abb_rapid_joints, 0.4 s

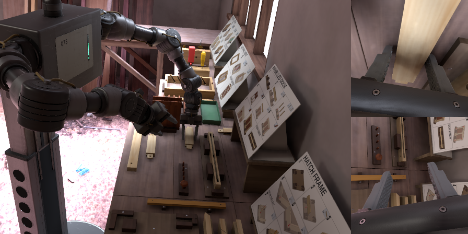R joints 98 39 -111 121 -22 -11 -148, 512 -48 386, 29 73 -62, 61 36 71, 56. L joints 63 57 -119 70 -24 18 39, 445 486 18, 11 -33 -94, 95 32 0, 53. Torso joints 909. Base. Camera 878 -1045 1015, -28 83 -49, 93 36 7
T_ROB_R: MoveAbsJ [98.5,39.1,-110.8,121.2,-21.7,-10.8,-148.3], vmax, fine, tool0;
T_ROB_R: g_MoveTo 56.5;
T_ROB_L: MoveAbsJ [62.7,57.2,-119.3,70.1,-23.6,17.7,38.7], vmax, fine, tool0;
T_ROB_L: g_MoveTo 52.7;
Set_torso [909.3];
Set_base [0.0,0.0,0.0];

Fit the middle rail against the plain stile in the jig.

T_ROB_L: MoveAbsJ [62.7,57.3,-119.3,70.1,-23.7,17.6,38.7], vmax, fine, tool0;
T_ROB_L: g_MoveTo 12.7;
